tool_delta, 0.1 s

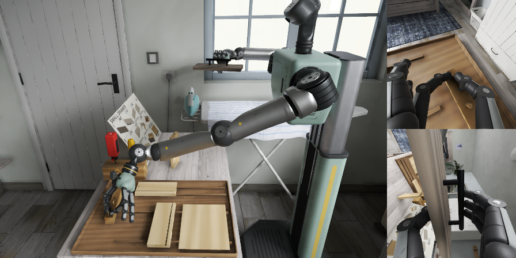R 133 282 1450, -30 2 -95, -1 -100 -2, 47, tips 0 -34 145, 23 30 146, 0 30 146, -23 30 146. L -317 673 748, -38 64 -66, -87 0 49, 4, tips 0 15 145, 23 -83 142, 0 -7 146, -23 -87 141. Base. Camera 725, -1 42 91, 100 2 0

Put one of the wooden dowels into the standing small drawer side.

R500501500500500500485t500536487i500480494m500479494r500480494 L501499500500500500496t500495499i500501500m500506497r500500500 B500500500
